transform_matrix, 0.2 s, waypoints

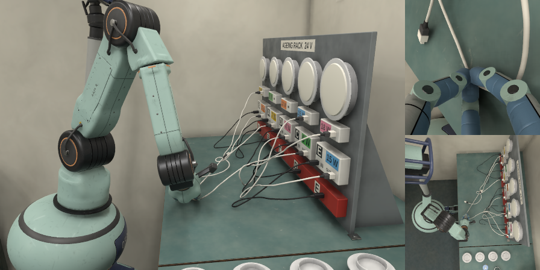R 251 -18 814, 11 74 -66, -8 -66 -75, 0, tips 0 -8 150, 7 0 149, -5 0 148. Base. Camera 250 -867 1252, 5 96 -29, 100 -7 -4
matrix: 0.991 -0.085 0.108 0.251 -0.137 -0.658 0.740 -0.018 0.008 -0.748 -0.663 0.814; gripper: 0.000; thumb: 0.000 -0.008 0.150; index: 0.007 0.000 0.149; middle: -0.005 0.000 0.148
base: 0.000 0.000 0.000

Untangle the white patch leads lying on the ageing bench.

matrix: 0.990 -0.087 0.107 0.250 -0.137 -0.663 0.736 -0.025 0.007 -0.744 -0.669 0.811; gripper: 0.011; thumb: 0.000 0.011 0.140; index: -0.014 -0.008 0.136; middle: 0.012 -0.007 0.137
